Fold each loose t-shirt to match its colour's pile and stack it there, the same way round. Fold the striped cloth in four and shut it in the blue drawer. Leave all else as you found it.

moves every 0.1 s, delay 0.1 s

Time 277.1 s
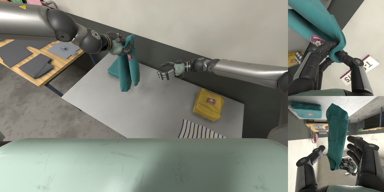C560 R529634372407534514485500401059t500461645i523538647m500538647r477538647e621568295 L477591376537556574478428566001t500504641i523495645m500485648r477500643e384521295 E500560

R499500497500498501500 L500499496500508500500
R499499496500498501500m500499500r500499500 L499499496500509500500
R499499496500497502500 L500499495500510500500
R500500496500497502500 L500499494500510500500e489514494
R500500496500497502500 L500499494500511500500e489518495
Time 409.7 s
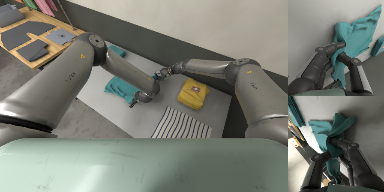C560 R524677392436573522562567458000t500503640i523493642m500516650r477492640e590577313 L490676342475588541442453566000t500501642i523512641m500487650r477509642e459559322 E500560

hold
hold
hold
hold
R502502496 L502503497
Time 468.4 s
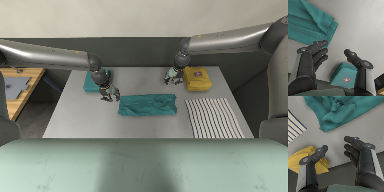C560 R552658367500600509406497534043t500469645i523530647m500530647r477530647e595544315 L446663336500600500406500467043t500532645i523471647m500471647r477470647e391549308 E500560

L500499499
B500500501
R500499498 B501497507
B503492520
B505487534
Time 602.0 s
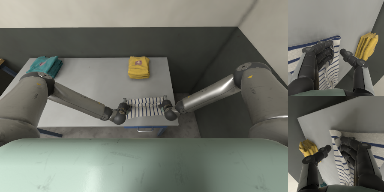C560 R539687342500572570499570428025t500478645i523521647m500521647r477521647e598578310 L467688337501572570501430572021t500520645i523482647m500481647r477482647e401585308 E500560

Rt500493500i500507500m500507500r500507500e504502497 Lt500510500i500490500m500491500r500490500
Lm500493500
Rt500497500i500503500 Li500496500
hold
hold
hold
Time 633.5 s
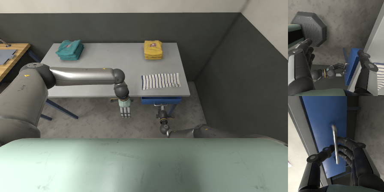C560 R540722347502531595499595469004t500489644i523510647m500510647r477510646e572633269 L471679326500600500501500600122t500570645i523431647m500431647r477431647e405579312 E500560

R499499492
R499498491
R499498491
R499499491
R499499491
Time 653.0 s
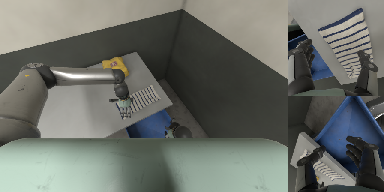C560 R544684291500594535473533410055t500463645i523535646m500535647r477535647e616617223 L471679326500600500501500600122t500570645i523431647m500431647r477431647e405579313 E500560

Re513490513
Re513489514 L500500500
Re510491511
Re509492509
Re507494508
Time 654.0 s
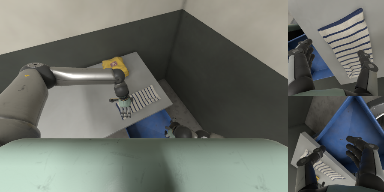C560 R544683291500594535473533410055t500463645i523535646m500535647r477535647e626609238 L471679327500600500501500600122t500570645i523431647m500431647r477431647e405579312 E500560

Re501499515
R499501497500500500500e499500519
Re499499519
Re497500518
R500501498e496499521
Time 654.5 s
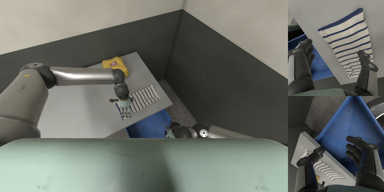C560 R544683291500594535473534410055t500463645i523535646m500535647r477535647e626607248 L471679326500600500501500600122t500570645i523431647m500431647r477431647e405579312 E500560

Re496498523
Re496497525
Re495496527
Re494494529
Re495495522
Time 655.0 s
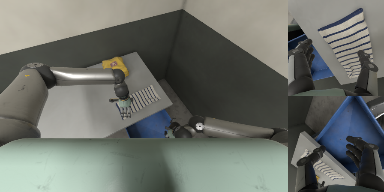C560 R544683290500594535473534410055t500463645i523535646m500535647r477535647e624604263 L471679326500600500501500600122t500570645i523431647m500431647r477431647e405579313 E500560

hold
hold
hold
hold
R495498504499502500500 L502499504500502500500t500499500i500501500r500501500
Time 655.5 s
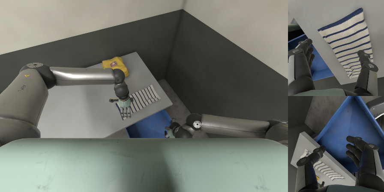C560 R544684290500594535473533410055t500463645i523535646m500535647r477535647e624604265 L471679326500600500501500600122t500570645i523431647m500431647r477431647e405579313 E500560

R492497509499504501500 L504499510500505500500t500498500i500500499r500500499
R487497508498504502500t500499500i500501500m500501500r500501500e473523509 L504499510500505500500t500493502i500503501m500503501r500503501
R485498506499503502500e478499541 L503500507500504500500t500498500i500502500m500502500r500502500
R494499505499503500500e484477560 L503500505500503500500i500503500m500503499r500503500
R503499506499503498500e488472553 L502499505500503500500t500497500i500502500m500501500r500502500
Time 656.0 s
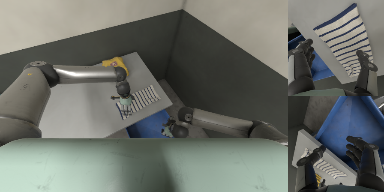C560 R539682294499594533468531410056t500463645i523536646m500536647r477536647e613608278 L473679331500600499508501600116t500566646i523433647m500433647r477434647e408579314 E500560

R501498505498503499500e488478538 L503499505500503500500t500489502i500505501m500504501r500506501
R497498504r500501500e488483529 L503499505501503499500t500501499i500500499m500501499r500500499
R492497507498504500500e484486529 L504498508501505499500t500502500i500500499m500500499r500499500
R487496513497507501500e480485530 L506498514500508500500t500498500i500502500m500502500r500501500
R483496517496508501500t500499500i500501500m500501500r500501500e478484529 L508499518500510500500t500501499i500501500m500501500r500502500
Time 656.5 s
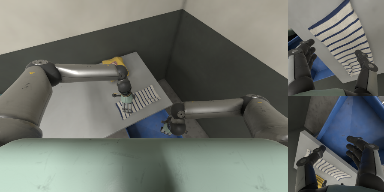C560 R537682298501595530462528412056t500462645i523536646m500536647r477536647e605598296 L475679335501600500516500599111t500564646i523436647m500435647r477436647e411578316 E500560

R482496519495509501500e478483527 L508500519500511500500t500498499i500504500m500505500r500504500
R481496519495509502500t500498500i500502500m500502500r500501500e479481525 L507499519500512500500t500498499i500504500r500503500
R480496519495510502500t500499500i500501500m500501500e479478525 L507499518500513500500i500504500m500504500r500503500
R480496519495510502500t500498500i500502500m500502500r500502500e477476523 L507498517500513499500t500498500i500504500m500504500r500503500
R478496520495510502500t500499500i500501500m500501500r500501500e477476521 L506498517501513499500t500497500i500504500m500504500r500504500
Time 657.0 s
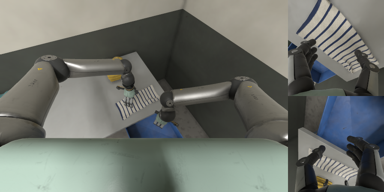C560 R528680308503598521446519418058t500461645i523537646m500537647r477537647e592587309 L480679345500600499538501592102t500561645i523441647m500441647r477441647e419575319 E500560

R478497520495510502500t500498500i500502500m500502500r500502500e477476519 L505499516501513500500i500504500m500504500
R478497520495511502500t500499500i500501500m500501500r500501500e476475518 L505499516500513500500t500497500i500504500m500504500r500504500
R478498520495511502500t500498500i500501500m500501500r500502500e479483513 L504499515500513500500t500494500i500505500m500504500r500504500
R478498520495510503500t500499500r500501500e483493507 L503499513500513500500t500496500i500505500m500504500r500504500
R479499518496510503500t500498500i500502500m500502500r500502500 L502499511500513499500t500494500i500505500m500504500r500504500
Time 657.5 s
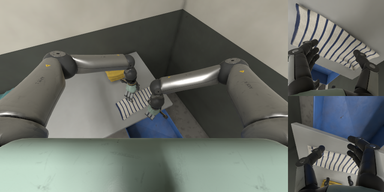C560 R516679319502599511430509429062t500460645i523539646m500539647r477539647e580578317 L482679354500600499560501580091t500556645i523448647m500447647r477446647e427573321 E500560

R480499518496510502500t500499500i500501500m500501500r500501500 L501499510501513499500t500492500i500505500m500504500r500504500
R481499517496509502500t500498500i500502500m500502500r500501500 L500499508501512500500t500491500i500505500m500505500r500504500
R481499516496509502500t500499500i500500501m500501500 L500499508500512500500t500492500i500505500m500505500r500504500
R482501515497509502500 L499499507500511500500t500494500i500505500m500505500r500504500
R483503514498507501500t500501500i500499500m500499500r500499500 L499499505500510500500t500500499i500505500m500505500r500505500
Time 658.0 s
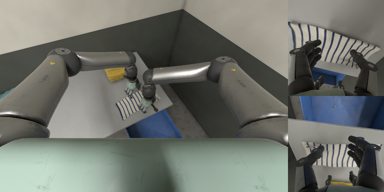C560 R505679329500600503418501442064t500458645i523540647m500540647r477540647e571579318 L483679360501600498577500564075t500546645i523455647m500453647r477452647e431571322 E500560

R484507512499506501500t500503500 L499502503500510500500t500501500i500505500m500505500r500504500
R485510510499505501500t500501500 L498507502500509501500t500499500i500504500m500505500r500504500
R487512509500505501500t500501500i500499500 L498513502500508501500i500503500m500505500r500505500
R489511508500504501500t500505500i500497500m500497500r500497500 L499516501499507501500t500496500i500502500
R493508505500503501500t500501500i500499500m500498500r500499500 L498512500499505501500t500496500r500505500
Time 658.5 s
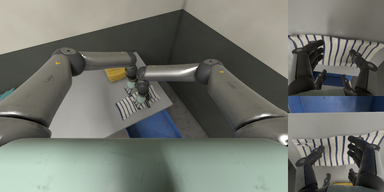C560 R497684336498600500412499452062t500460645i523539646m500540647r477539647e562583318 L482683362500600498587502549067t500545645i523461647m500461647r477458647e436573322 E500560

Rr500499500 L500504499t500496500
Li500502500m500502500r500501500
Lt500500499i500501500m500501500
R500499499 Lt500499500r500501500
Lt500498500
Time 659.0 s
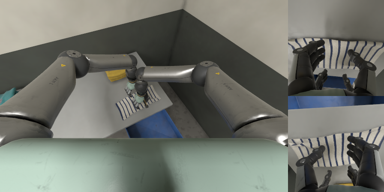C560 R495686337497600500412498453059t500461645i523538646m500538647r477538647e561584318 L482686362499600497588502547061t500541645i523462647m500462647r477461647e436574322 E500560

hold
L500499499t500499500
hold
hold
R501499499
R502499500 L500499499
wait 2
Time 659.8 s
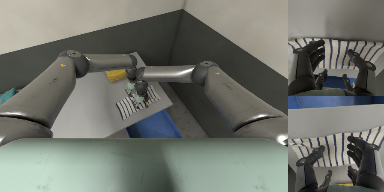C560 R496686337497600500412498453060t500461645i523538646m500538647r477538647e562584318 L482686363499600497588502547060t500540645i523462647m500462647r477462647e436574322 E500560

R500502499 L500502499
R500506499 L500506499
R499509499 L500509498
R499510499500501500500 L500510498501501500500
R500510498 L501510499
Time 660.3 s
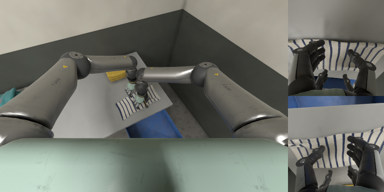C560 R495689337497600500411498454060t500461645i523538646m500538647r477538647e560586317 L482689362499600497588502547060t500540645i523462647m500462647r477462647e438576321 E500560

R500510499 L501509500
R499508499 L501508499
R499506499 L500507498
R500503499501501500500
L500500499
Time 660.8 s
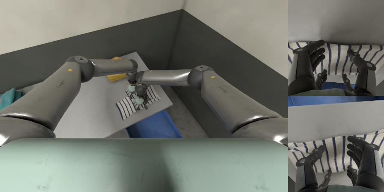C560 R495694337498600500411498454060t500461645i523538646m500538647r477538647e559588316 L482694363499600498589502546060t500540645i523462647m500462647r477462647e440579320 E500560

hold
L500499499500501500500
hold
hold
hold
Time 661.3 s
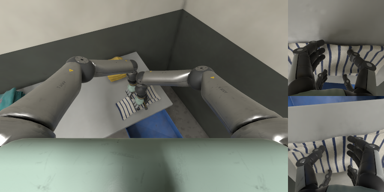C560 R495694337498600501411498455060t500461645i523538646m500538647r477538647e559588316 L482694363499600498589502545060t500540645i523462647m500462647r477462647e440579320 E500560

R501501499 L500500498
R501502499 L500501498
R500502499 L500502498
R500502499 L500502499
R500502499 L500503499
R500502499 L501503498
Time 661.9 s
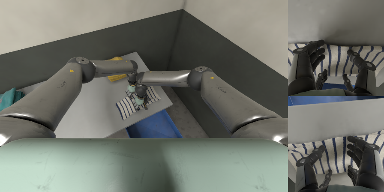C560 R495695337498600501411498455060t500461645i523538646m500538647r477538647e558589316 L482695363499600498589502545060t500540645i523462647m500462647r477462647e441580320 E500560

R500502499 L501502498
R500503499 L500502498
hold
Rt500499500 L500503498m500499500
hold
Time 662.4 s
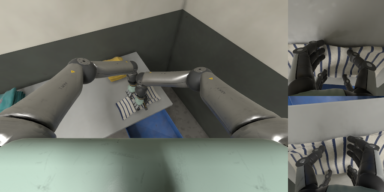C560 R495696338498600501411499455060t500461645i523538646m500538647r477538647e558589316 L482696364500600498589501545059t500539645i523462647m500462647r477462647e441581320 E500560

hold
Rt500499501 L499502498
hold
Lt500502501
Ri500501501
Lt500502500r500500499
R501502499 Lt500502500
Rt500501500i500499500m500498500r500498500 Lt500499500i500502500m500502500r500502500
Rt500503500i500498500 Lt500497500
Rt500507499i500496500m500497500r500497500 Lt500494500i500503500m500503500r500503500
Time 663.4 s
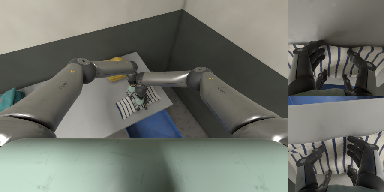C560 R495696338498600501411499455059t500461645i523538647m500537647r477537647e558589316 L482696364500600498589501545059t500539645i523463647m500462647r477463646e441581320 E500560

Rt500510498i500494499m500495499r500495499 Lt500490499i500505500m500505500r500505500
Rt500511498i500494499m500494499r500495499 Lt500489498i500505499m500506499r500505499
Rt500510498i500494499m500494499r500494499 L499503497t500489498i500506499m500507499r500506499
Rt500506500i500495500m500495500r500495500 L499502497i500505499r500505499
R500502498 Lt500496500m500504500r500504500
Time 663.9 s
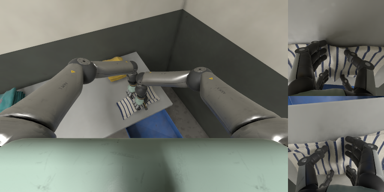C560 R495696338498600501411498455041t500472643i523531645m500531646r477531646e558589316 L482696363499600498589501545042t500528643i523469646m500468646r477469646e441581320 E500560

Rt500500501i500497501 Lt500499501i500502500
Rm500498501 L500502498t500501502r500501501
Rt500499501
Rt500499501 L499503498m500501501
R501503499 L499503498t500502501i500500501r500501500
Rt500498501m500501500 Lt500503501
Rm500500499r500500501 L499502498
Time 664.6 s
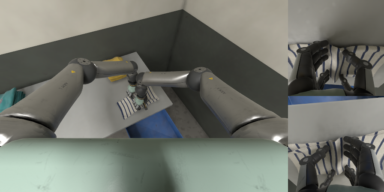C560 R495696338498600501411498455038t500473644i523528646m500528646r477528646e558589316 L482696363499600498589501545037t500527644i523472647m500472646r477472646e441581320 E500560

Rm500501500 Lt500503501
R501502499t500500501m500499500 Lt500501501i500502500m500501500r500501500
Rm500500501r500499500 L500503498t500500501i500501500
Rt500504500i500497500m500497500r500497500 Lt500497500i500503500m500502500r500502500
Rt500509498i500495499m500495499r500494499 L499502498t500494499i500504499m500504499r500504499
Rt500511497i500493499m500493498r500493498 Lt500492498i500505499m500505499r500505499
Rt500511497i500493499m500493499r500493498 Lt500490497i500506498m500507499r500506499
R501502498t500509498i500494499m500494499r500494499 L499502498t500490497i500506499m500507499r500506499
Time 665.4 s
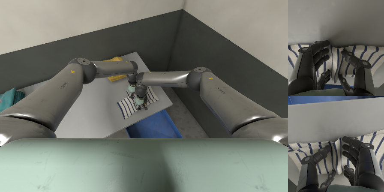C560 R495696338498600501411498455024t500481642i523523645m500523645r477522645e558589316 L482696363499600498589501545028t500521643i523477646m500475645r477476645e441581320 E500560

Ri500495500r500495500 Lt500491498i500505499m500506499r500506499
Rt500502500m500497500r500497500 Lt500495499i500504500
R501502499t500499502i500499501m500499501r500499501 L500502498t500499501m500502501r500502501
Rt500497502 Lt500502502i500500501
R501503499t500497502i500501501m500500501r500501501 Lt500503502m500500501r500500501
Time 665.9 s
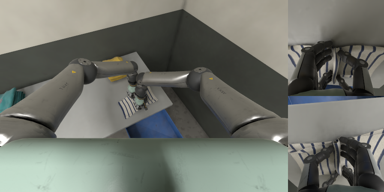C560 R495696338497600501411498455014t500486642i523517645m500518645r477517645e558589316 L482696363499600498589502545014t500513641i523483645m500481645r477482645e442581320 E500560

R501503499 Lt500503502m500500501
Rt500496502m500501501 Lt500504502i500499501r500499501
Rt500495502i500502502 Lt500506503m500498502
Ri500501502m500500501r500501501 Lt500504502i500499501r500498501
Rt500494503 Lt500500501i500501500m500500501r500500501
R501502499t500494503i500502502 Lt500498500i500502499m500501500r500501500
R502503499500500500500t500497502i500501501m500500501r500499500 Lt500497500i500503499r500502500
Rt500500501 Lt500494498i500504499m500504499r500504499
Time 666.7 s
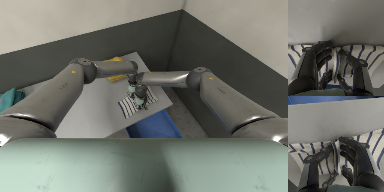C560 R495696338497600501411498455017t500483644i523517646m500518646r477518647e558589316 L482696363499600498589502545015t500514643i523483646m500481646r477482646e442581320 E500560

R501503499t500504499i500498499m500497499r500496499 L500502498i500504499r500504499
Rt500507498i500495499m500495499r500495499 Lt500496499
R501502498t500508497m500495498r500495498 Lt500496499i500503500m500503500r500503500
Rt500509496i500494498m500494498r500495498 Lt500494498i500503499m500505499r500504499
R501502498t500511496i500494499m500492498r500495499 L500502499t500492497i500505499m500506499r500505499
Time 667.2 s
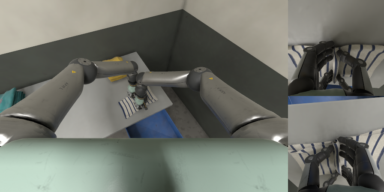C560 R495696338497600501411498455011t500487643i523513646m500516646r477513645e558589316 L482696363499600498589502545008t500510642i523488645m500483645r477486645e442581320 E500560

Rt500513495i500493498m500490497r500494499 Lt500489495i500506498m500508498r500506498
R501502499r500495498 Lr500505499
R501502499i500495499m500492498r500495499 Lt500494498m500507499
Rt500505498i500497499m500493498r500497499 L499502498t500496499i500500501m500506499
R501503498t500504499i500499500m500494499r500498500 Lt500498499r500501500
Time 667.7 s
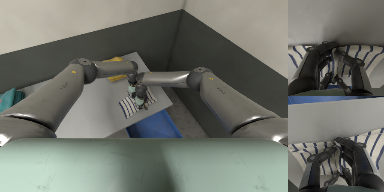C560 R495696338497600501411498455002t500494641i523508644m500513646r477508644e558589316 L482696363499600498589502545001t500504640i523494643m500485645r477492644e442581320 E500560

Rt500505499i500498500m500493499 Lt500496499i500500501m500507499r500502500
Rt500507497m500492498r500497499 Lt500495498i500501500
R501503499t500510496i500496498m500491497r500495498 Lt500492496i500503499m500509498r500504499
Rt500514493i500493497m500488496r500492497 Lt500487493i500506497m500512496r500507497
Rt500515492i500493497m500487495r500492497 Lt500486492
R501502498 Li500504498m500513496
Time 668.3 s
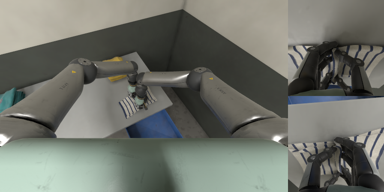C560 R495696338497600501411498455001t500494641i523505644m500513646r477507644e558589316 L482696363499600498589502545001t500504641i523497643m500486645r477494644e442581320 E500560

Rt500515492
Ri500495498 Li500501500
R501503498r500493497
Rm500486495 L499502499
Lt500486493r500505498
hold
L499502498
Lt500486492i500501500m500514496r500506498
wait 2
R500500498 L499500499i500501500m500515496r500506497
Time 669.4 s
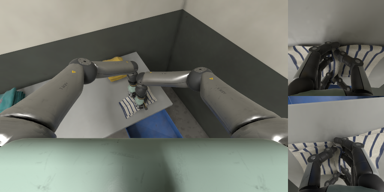C560 R495696338497600501411498455001t500495641i523503643m500513646r477507644e558589316 L482696363499600498589502545000t500503641i523500642m500485646r477495644e441581320 E500560

R500498498 L499498499
R501496498 L498495499t500486492m500515495r500506497
R501493498 L498492499
R501491498 L499491499t500485492i500501500
R500490498501500500500r500493497 L499490499
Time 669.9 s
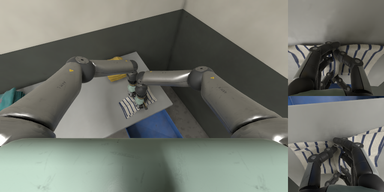C560 R495693337497600501411498455001t500495641i523501643m500514647r477506644e559588316 L482694362499600498589502545000t500503641i523501642m500485647r477495644e440579320 E500560

R501490499 L499489499500499499500m500516495r500507498
R501490499500500499500 L499489500m500517494
R500490498500500499500 L499489500i500501500r500507497
R500490498 L499489500t500485491r500507497
R501490499501500500500 L499488500500500500500
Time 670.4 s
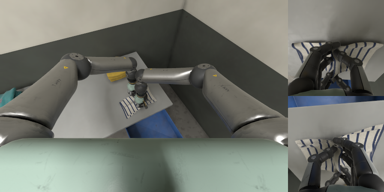C560 R495688338498600502411499455001t500495641i523501643m500514647r477506644e560585317 L482688362500600497589501546000t500502641i523502642m500484647r477495645e437576321 E500560

R500490499 L499488500
R500490499 L499489500
R500491498 L499490499500500499500
R501491498500500499500 L499491499r500507497
R501492499 L499491500
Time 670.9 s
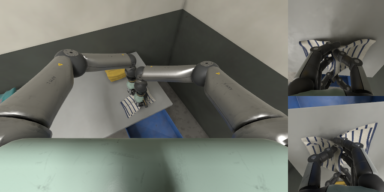C560 R495683338498600502411500454001t500495641i523501643m500514647r477506644e561583318 L482683362501600497589500545000t500502641i523502642m500484647r477496645e434572322 E500560

R500493499 L499492500
R500494498501500500500 L500493500
R501496498
hold
hold
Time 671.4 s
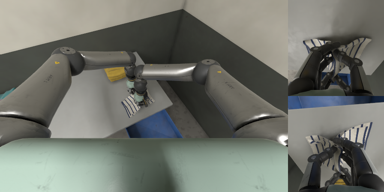C560 R495681337499600503411500454001t500495641i523501643m500514647r477506644e562582318 L482681362501600497589500545000t500502641i523502642m500484647r477496645e433571322 E500560

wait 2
L499499499500499500500
R500498499 L499497499
R500495500 L500494499499500499500
R500492500501500501500 L500491500
R500491500502500501500 L500490499499500499500i500501500
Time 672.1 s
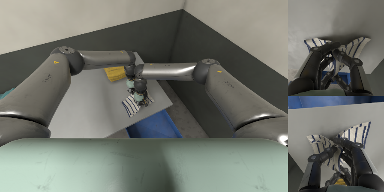C560 R495679338498600504411500454001t500495641i523501643m500514647r477506644e562581318 L482679362502600496589500546000t500502641i523502642m500484647r477496645e432570322 E500560

R500490500502500501500 L501489499498500499500
R500488500502500501500 L501488499m500518494
R500487499m500485494e502490503 L501487499499500499500r500507497
R501487499e500487504 L500487498t500485491
R500486499t500514492e499486504 L500486499
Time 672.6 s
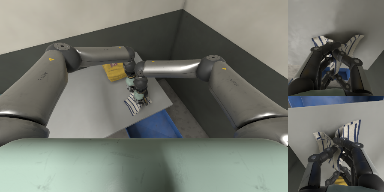C560 R494673338497600506411500454001t500495641i523501643m500514647r477505644e564577320 L482673362504600494589500546000t500502641i523503642m500484648r477497644e430567322 E500560

R500486499e501487503 L500485499t500484491
R501485499e501486503 L501485499499500500500
R501485499e500480504 L501485499m500519493
R501485498501500500500e499480504 L501484499i500501500
R500485499 L501484498t500484490r500507497
